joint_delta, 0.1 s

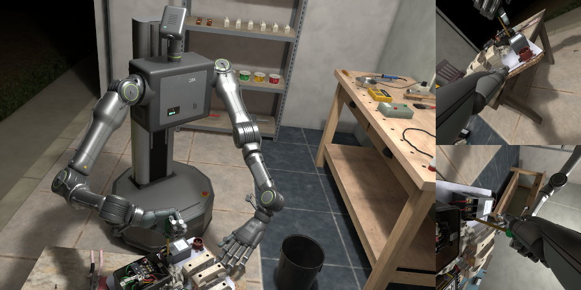R joints 21 48 93 98 -62 -127, 709 -401 166, 89 21 -40, -26 96 -8, 0, tips 77 114 94, 26 52 83, 6 54 75, -14 53 67, -34 52 57. L joints 73 -10 11 48 -61 -75, 749 -156 -3, 2 -7 -100, -10 99 -7, 35, tips 66 -123 88, 32 -170 115, 5 -182 121, -21 -172 116, -48 -146 102. Torso joints 412. Camera 1314 -893 1015, -61 60 -51, 65 75 10

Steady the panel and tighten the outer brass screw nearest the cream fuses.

R471499566367586662500t500500501i501500496m500502496r500502498l500501499 L506497488479500516485t500500500i500500500m498512512r500500500l500501501
